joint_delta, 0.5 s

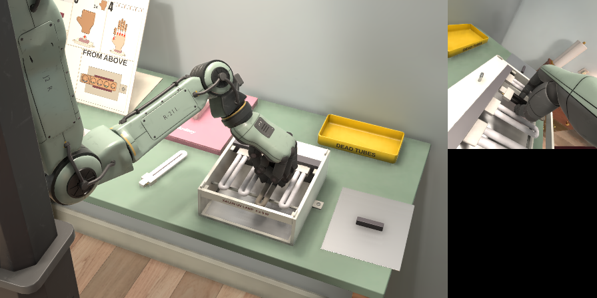R joints 26 -3 103 -37 -84 67, 414 -295 72, 0 -5 -100, -7 -100 5, 8, tips 20 38 148, 21 75 150, 8 54 76, -13 51 68. Torso joints 766. Base. Camera -609 -530 1017, 73 25 -64, 33 -94 1

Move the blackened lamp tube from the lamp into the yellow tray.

R506497557510473448492t501511497i502489497m500500501r500500500 B500500500
